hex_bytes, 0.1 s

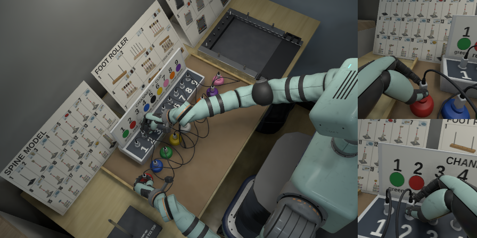R -197 1179 530, -50 76 -41, -71 -8 70, 1, tips 15 29 105, 16 47 106, 6 38 53. L -193 1203 354, -4 68 73, 100 4 2, 2, tips 13 -28 104, 13 -48 106, 5 -38 53. Base. Camera 1273, -5 90 44, 100 5 0

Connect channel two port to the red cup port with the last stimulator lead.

7EE7FA814800800800FFF8008008008008008008008008007EC806812800800800FFF800800800800800800800800800800800800
